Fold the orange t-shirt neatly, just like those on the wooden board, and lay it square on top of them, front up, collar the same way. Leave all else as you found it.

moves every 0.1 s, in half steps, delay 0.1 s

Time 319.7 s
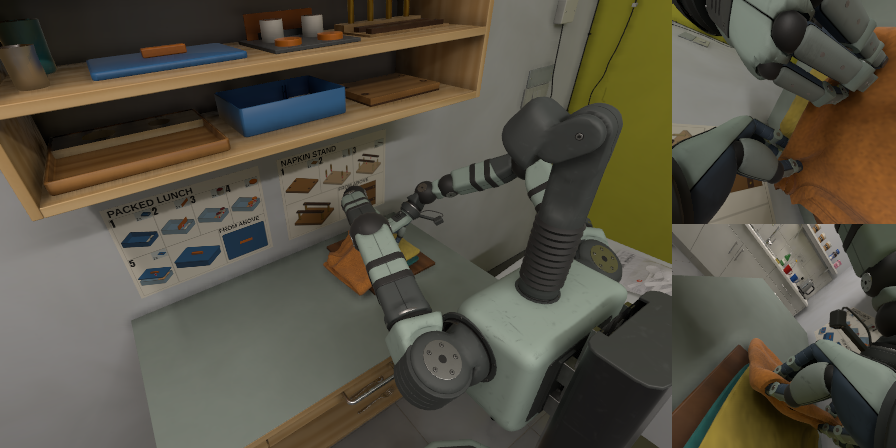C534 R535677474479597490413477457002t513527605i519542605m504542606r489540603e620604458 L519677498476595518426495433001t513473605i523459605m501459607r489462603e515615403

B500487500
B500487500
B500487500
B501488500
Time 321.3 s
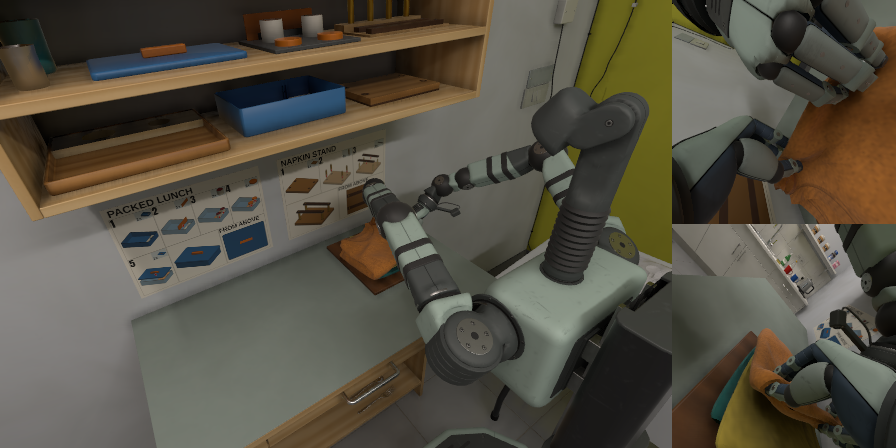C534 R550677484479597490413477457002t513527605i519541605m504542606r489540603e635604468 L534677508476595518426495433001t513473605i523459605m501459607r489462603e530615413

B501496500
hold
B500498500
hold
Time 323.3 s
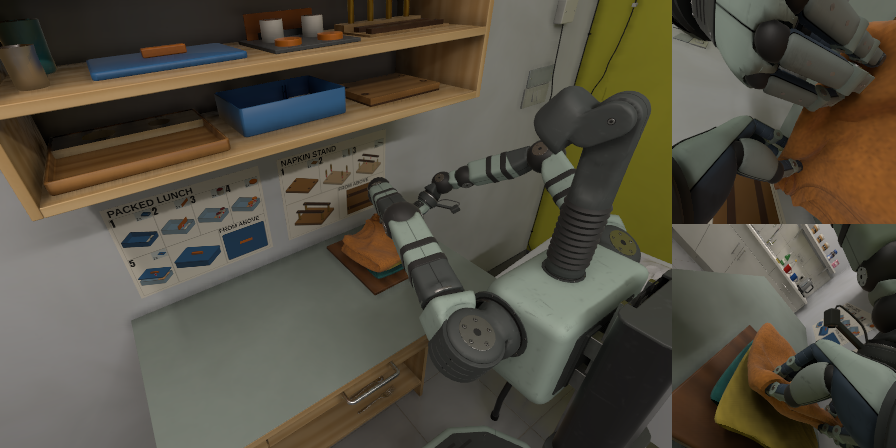C534 R551677489479597490413477457002t513527605i519541605m504542606r489540603e635606470 L535677513471593523427494432001t513473605i523459605m501459607r489462603e534617416

R507506505 L509506504505500502500
R507508505 L509510504505500502500
R507508503 L509510504505500504500
R506506501 L508508501
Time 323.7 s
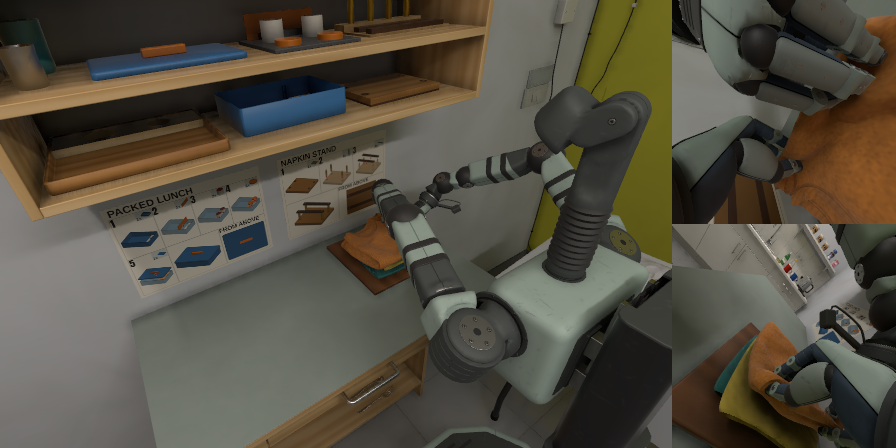C534 R552679490479597490413477457002t513527605i519541605m504542606r489540603e636607471 L537679515469591526427495432001t513473605i523459605m501459607r489462603e536618416

R504504500 L507504499502500501500
R501502498
L500498496
hold
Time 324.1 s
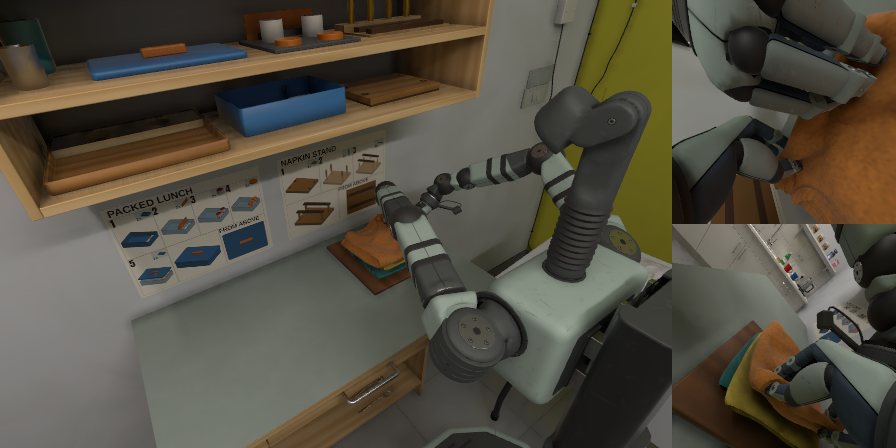C534 R553680491479597490413477457002t513527605i519541605m504542606r489540603e636608471 L539680516468591527427495431001t513473605i523459605m501459607r489462603e537619417

hold
R502502496 L502502495
R502506495 L502506495
R502510495 L504508495
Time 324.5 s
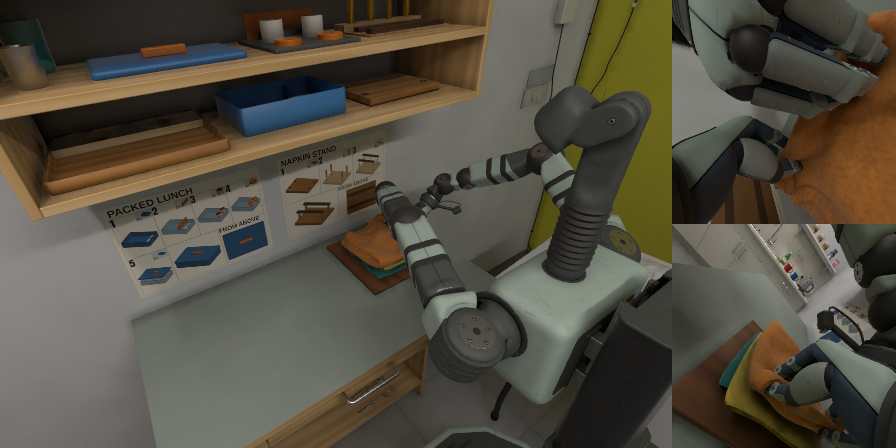C534 R553680491479597490413477457002t513527605i519541605m504542606r489540603e636608471 L539680516468591528427495432001t513473605i523459605m501459607r489462603e537620417

R501512494 L504510495
R501510494 L504510495
R501508494 L502506495
L502502496
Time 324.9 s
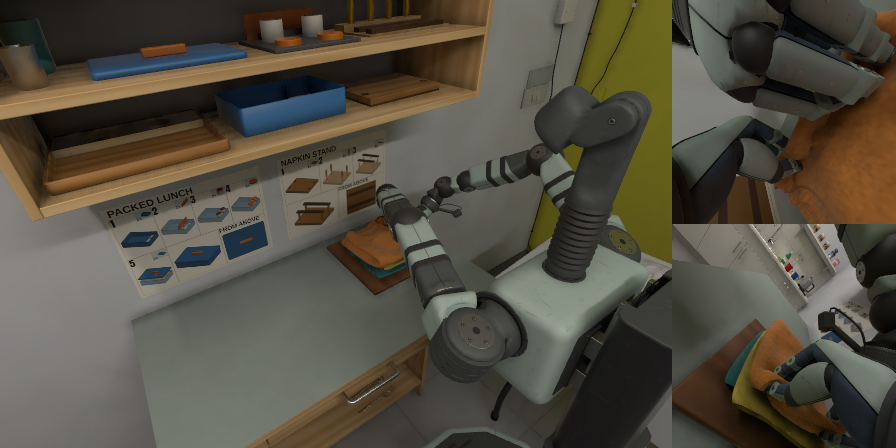C534 R553683491479597490413477457002t513527605i519541605m504542606r489540603e636609472 L539683516468591527427495431001t513473605i523459605m501459607r489462603e538621417

hold
hold
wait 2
R502502496t502521492i497490495m499494496r500501500 Lt502478492i494509496m502506496r500498500
R503502499t501509497i499502500m499505499r499510501 L502500496t501491497i495498500m501496499r500492500
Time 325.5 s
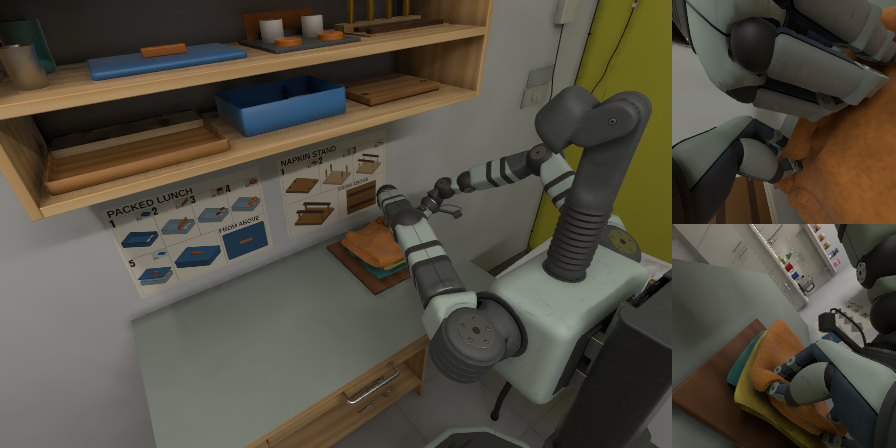C534 R554683490479597490413477457002t513527605i519541605m504542606r489540603e636609472 L540683516468591527427495432001t513473605i523459605m501459607r489462603e538622417

R504502500t500495499i500515501m499511498r500515500 L503498497t500505499i496486500m501484499r498481500
R504500500t501491500i500518501m500515500r501518499 L505498498t501510499i499483500r499480500
R504498500t500488499i499521499m501517499r501513499 L505498498t501512500i498482499m502484499r501486500
R506498501t500492500i499512498m500511500r501509500 L503498497t500508500i499490499m501491499r501492500
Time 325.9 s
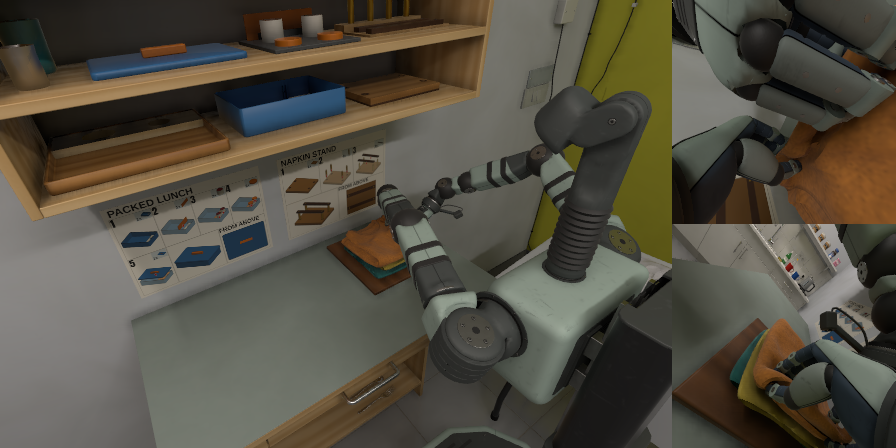C534 R555684491479597490413477457015t513524604i519552606m503551605r488553603e636609472 L540683517468591528427495432015t512475604i518448606m502447606r488447603e539622418

R506498501t500497500i499504499m500505500 L503498497t500503500i499497500m501496500
R504496500i500498500 L505498498
R504496500t500501500m500499500 L505498498
R504498500m500499500 L504498495t500499500
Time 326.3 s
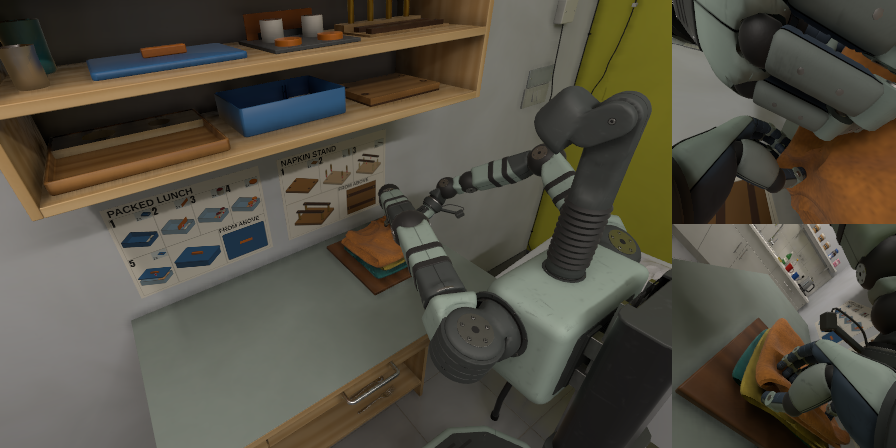C534 R556684491479597490413477457033t513517605i517562605m503562605r489561603e637609472 L541683517468591527427495432031t513483604i517439605m503439605r489439603e539624418

L502496495
R501498498
R501496498 L501486494
R501492498 L501476494
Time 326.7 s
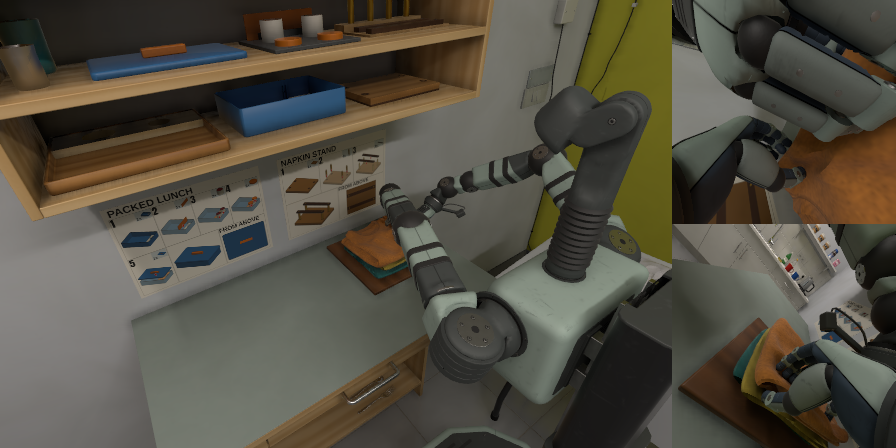C534 R557683492479597490413477457031t513518604i518561605m503561605r489561603e638609472 L542683518468591527427495431030t513482604i517439606m504439605r489439603e540624418

R502486496 L501464494
R503482497 L500458489
R503478499 L495462482499496497500
R503478499 L488468473498494495500
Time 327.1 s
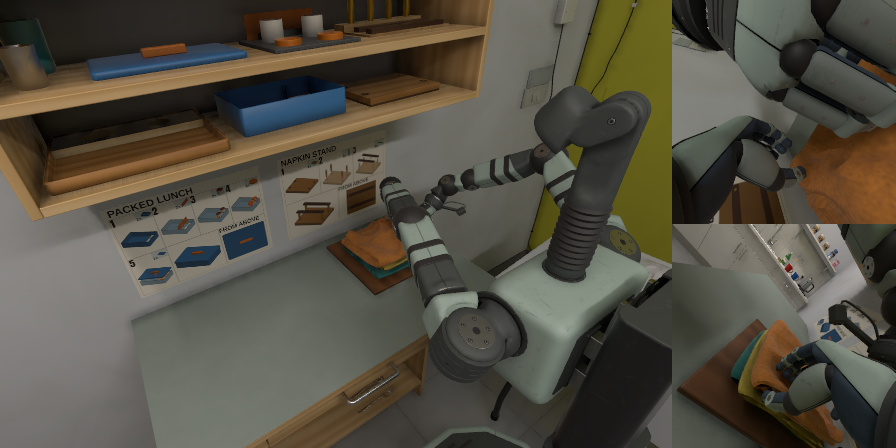C534 R557681492479597490413477457030t513518604i518561605m503561605r489561603e638608471 L542676517468591527427495432030t513482604i517439606m504439605r489439603e540619417

R501480498 L474474460498494495500
R499480497 L463478449497496492500
R499480497501500498500 L457482440497496492500
R499484497502502496500 L453486438496494494500
